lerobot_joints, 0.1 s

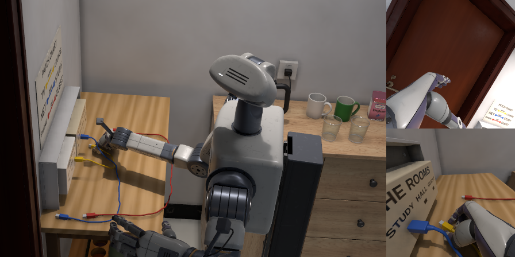R joints 15 22 8 71 -21 -52 108, 610 -554 14, 65 -5 -76, -7 -100 0, 8, tips 15 31 124, 15 64 125, 6 44 74, -10 40 66, -21 39 59. L joints -1 39 92 135 114 -93 61, 248 392 535, 53 -82 -24, -84 -45 -32, 96, tips 15 12 123, 21 -106 124, 4 -106 125, -13 -107 122, -28 -104 102. Torso joints 789. Camera 80 1331 1421, 7 -83 -55, -99 -13 8
{"right_j1.pos": 15.4, "right_j2.pos": 21.6, "right_j3.pos": 8.5, "right_j4.pos": 70.7, "right_j5.pos": -21.2, "right_j6.pos": -51.7, "right_j7.pos": 107.6, "right_grip.pos": 8, "right_thumb_x.pos": 15.4, "right_thumb_y.pos": 31.1, "right_thumb_z.pos": 124.3, "right_index_x.pos": 15.4, "right_index_y.pos": 64.3, "right_index_z.pos": 125.1, "right_middle_x.pos": 6.1, "right_middle_y.pos": 43.8, "right_middle_z.pos": 73.8, "right_ring_x.pos": -10.3, "right_ring_y.pos": 39.8, "right_ring_z.pos": 65.8, "right_little_x.pos": -21.1, "right_little_y.pos": 39.4, "right_little_z.pos": 59.4, "left_j1.pos": -1.0, "left_j2.pos": 39.2, "left_j3.pos": 92.1, "left_j4.pos": 134.6, "left_j5.pos": 114.0, "left_j6.pos": -92.8, "left_j7.pos": 61.1, "left_grip.pos": 100, "left_thumb_x.pos": 15.0, "left_thumb_y.pos": 12.0, "left_thumb_z.pos": 123.1, "left_index_x.pos": 21.1, "left_index_y.pos": -105.7, "left_index_z.pos": 124.2, "left_middle_x.pos": 4.0, "left_middle_y.pos": -106.2, "left_middle_z.pos": 125.3, "left_ring_x.pos": -12.6, "left_ring_y.pos": -106.9, "left_ring_z.pos": 121.5, "left_little_x.pos": -28.2, "left_little_y.pos": -104.4, "left_little_z.pos": 102.2, "t1.pos": 789.4}

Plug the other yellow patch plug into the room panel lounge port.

{"right_j1.pos": 15.5, "right_j2.pos": 21.6, "right_j3.pos": 8.4, "right_j4.pos": 70.2, "right_j5.pos": -21.2, "right_j6.pos": -51.5, "right_j7.pos": 107.7, "right_grip.pos": 2, "right_thumb_x.pos": 14.8, "right_thumb_y.pos": 35.2, "right_thumb_z.pos": 124.4, "right_index_x.pos": 15.3, "right_index_y.pos": 60.2, "right_index_z.pos": 125.1, "right_middle_x.pos": 5.7, "right_middle_y.pos": 44.1, "right_middle_z.pos": 73.2, "right_ring_x.pos": -10.6, "right_ring_y.pos": 39.9, "right_ring_z.pos": 65.9, "right_little_x.pos": -21.6, "right_little_y.pos": 39.4, "right_little_z.pos": 59.6, "left_j1.pos": -1.0, "left_j2.pos": 39.2, "left_j3.pos": 91.9, "left_j4.pos": 134.7, "left_j5.pos": 113.8, "left_j6.pos": -92.7, "left_j7.pos": 61.1, "left_grip.pos": 100, "left_thumb_x.pos": 15.0, "left_thumb_y.pos": 11.9, "left_thumb_z.pos": 123.1, "left_index_x.pos": 21.1, "left_index_y.pos": -105.6, "left_index_z.pos": 124.2, "left_middle_x.pos": 4.0, "left_middle_y.pos": -106.2, "left_middle_z.pos": 125.3, "left_ring_x.pos": -12.6, "left_ring_y.pos": -106.9, "left_ring_z.pos": 121.5, "left_little_x.pos": -28.2, "left_little_y.pos": -104.4, "left_little_z.pos": 102.2, "t1.pos": 789.4}
